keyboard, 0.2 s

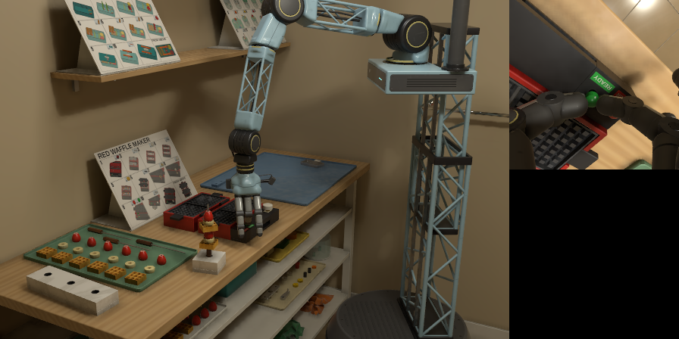R -28 763 1894, 1 100 0, 15 0 -99, 8, tips 0 -19 158, 30 94 176, 0 12 161, -30 94 176. Camera 825, 0 29 96, 100 0 0

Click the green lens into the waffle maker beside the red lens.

> f5 x8
